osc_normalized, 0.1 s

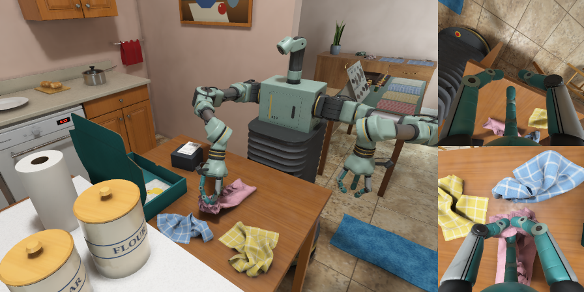R 678 7 86, 42 14 -90, -42 -84 -33, 9, tips 0 -11 148, 11 2 148, -13 8 145. L 373 400 120, 0 0 -100, 51 86 0, 30, tips 0 23 146, 20 -12 146, -20 -12 147. Base. Camera 1215 463 710, -69 -53 -50, -61 80 -1

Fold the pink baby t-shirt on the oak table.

[-0.048, -0.004, 0.038, -0.018, -0.057, -0.012, 1.00, 0.000, 0.000, 0.000, 0.000, 0.000, 0.000, 0.000, 0.000, 0.000, 0.000, 0.000, 0.000, 0.000, 0.000, 0.000, 0.58, 0.000, 0.000, 0.000, 0.000, 0.000, 0.000, 0.000, 0.000, 0.000, 0.000, 0.000, 0.000]
